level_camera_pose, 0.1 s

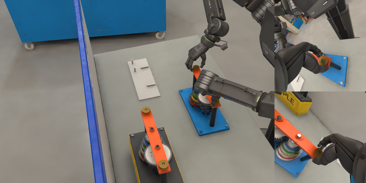R 202 874 1038, 1 100 0, -96 2 -28, 38, tips 14 14 105, 20 64 105, 5 64 105, -8 34 55, -18 33 50. L 247 872 824, 0 100 0, -52 1 -86, 38, tips 16 -15 104, 19 -64 105, 6 -66 105, -8 -36 50, -18 -34 46. Base. Camera 1047, -6 70 72, 100 8 0
R551718509501600500404502472038t500500500i500500500m500500500r500500500l500500500 L562718456500600500448501414038t500500500i500500500m500500500r500500500l500500500 B500500500

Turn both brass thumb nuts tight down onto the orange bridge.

R550718510500600500424500435037t500501500i500499500l501500499 L562718456500600500449500414039t498501500i500498500m499501500r500502504l501501503
